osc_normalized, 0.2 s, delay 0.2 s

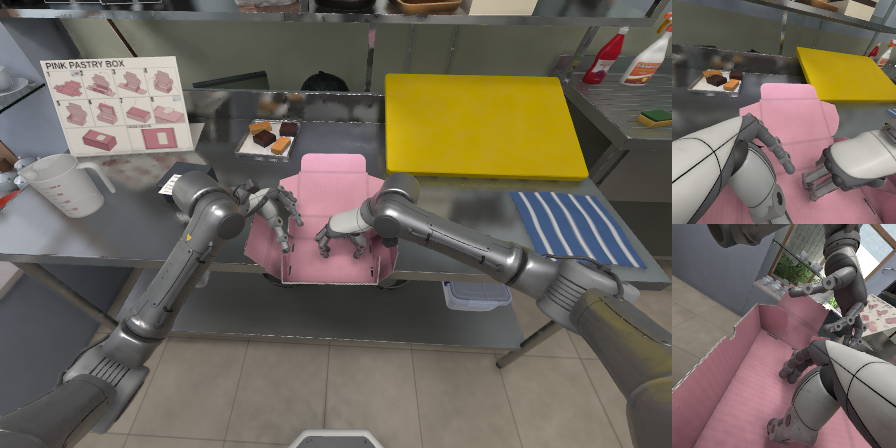R 564 -15 868, 0 0 -100, 19 98 0, 59, tips 13 15 133, 26 91 135, 7 91 135, -11 44 70. L 587 95 953, -15 -64 -75, -98 2 17, 104, tips 6 32 123, 24 -53 132, 7 -143 112, -12 -143 108. Base. Head 0 49. Camera 129 0 1477, 66 0 -75, 0 -100 0

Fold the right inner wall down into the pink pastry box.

[0.000, 0.000, 0.000, 0.000, 0.000, 0.000, -0.31, 0.000, 0.000, 0.000, 0.000, 0.000, 0.000, 0.000, 0.000, 0.000, 0.000, 0.000, 0.000, 0.000, 0.000, 0.000, 0.000, 0.000, 0.000, -1.00, 0.000, 0.000, 0.000, 0.000, 0.000, 0.000, 0.000, 0.000, 0.000, 0.000, 0.000, 0.000, 0.000, 0.000, 0.000, 0.000, 0.000]
